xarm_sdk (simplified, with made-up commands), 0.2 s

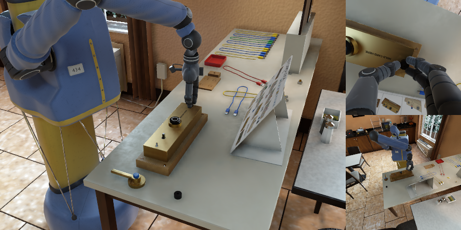R 587 198 110, 0 -1 -100, -52 85 0, 12, tips 0 -19 176, 15 16 177, -15 16 178. Base. Camera 1390 -781 816, -58 63 -52, 74 67 -1
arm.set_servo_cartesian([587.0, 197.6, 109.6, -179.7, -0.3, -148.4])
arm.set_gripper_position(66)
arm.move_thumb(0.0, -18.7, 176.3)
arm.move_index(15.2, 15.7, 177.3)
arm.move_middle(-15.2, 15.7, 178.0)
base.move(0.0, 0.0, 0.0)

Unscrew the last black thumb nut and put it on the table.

arm.set_servo_cartesian([586.8, 198.5, 109.7, -179.8, -0.3, -123.4])
arm.set_gripper_position(0)
arm.move_thumb(0.0, -5.2, 171.0)
arm.move_index(15.2, 7.8, 174.4)
arm.move_middle(-15.2, 5.8, 174.5)
